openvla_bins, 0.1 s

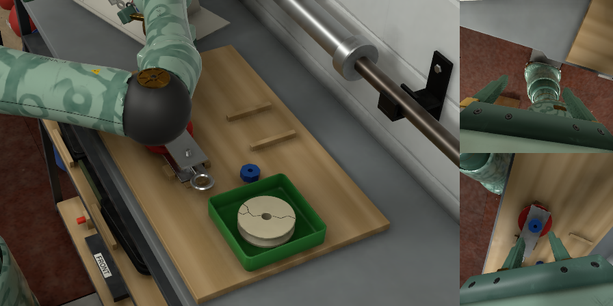R -98 -92 1284, 2 73 69, 44 -62 65, 48. L -389 -317 1401, -2 74 67, 50 58 -64, 110. Camera 909, 2 -74 -67

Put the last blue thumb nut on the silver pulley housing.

134 132 126 128 103 105 110 128 128 128 128 128 128 255
